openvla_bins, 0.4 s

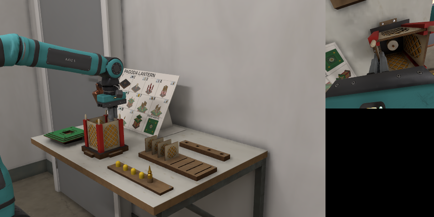R -202 56 1392, 3 97 24, -74 18 -65, 3. Camera 502, -2 -97 -25

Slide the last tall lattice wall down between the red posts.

128 128 128 128 128 128 35
